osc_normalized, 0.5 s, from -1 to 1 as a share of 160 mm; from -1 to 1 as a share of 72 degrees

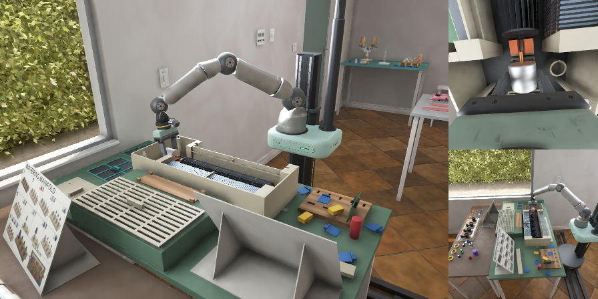R 565 -353 88, 0 18 -98, 100 0 -1, 54. Base. Camera 1524 642 688, -74 -54 -40, -58 82 -2

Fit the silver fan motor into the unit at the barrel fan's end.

[0.001, -0.013, -0.148, 0.000, 0.000, -0.007, 0.20, 0.000, 0.000, 0.000]
